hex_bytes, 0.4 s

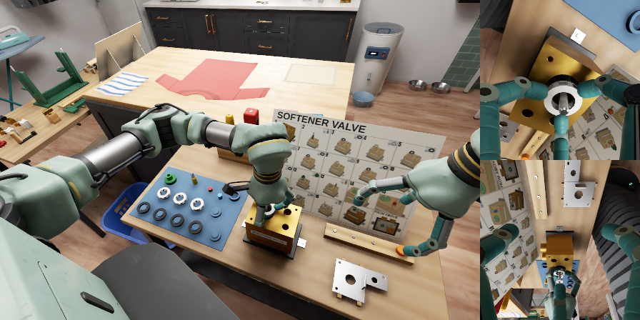R 257 408 225, -26 96 11, -78 -14 -61, 110, tips 0 -63 147, 55 31 147, -55 31 147. L 29 533 320, 0 100 0, -60 0 80, 38, tips 0 30 134, 22 -11 132, -23 -11 132. Base. Camera 651, -6 72 69, 100 8 0

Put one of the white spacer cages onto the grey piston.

8008008008008008003A68008008008008008008008008008087FD816800800800D828007E97F37F280D7FF80D800800800800800
